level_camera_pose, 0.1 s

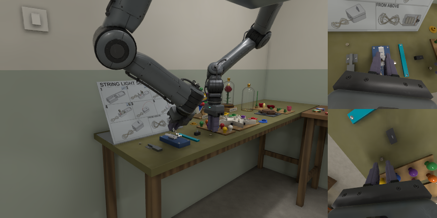R 241 285 968, 0 100 0, -41 0 91, 21. L 39 245 861, -30 72 62, 90 0 44, 15. Base. Camera 321, 0 19 98, 100 0 0
R560571492500600500459500591021 L510561465470572562590500544015 B500500500

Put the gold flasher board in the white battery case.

R560571492500600500459500591022 L509562469458571556579499561012
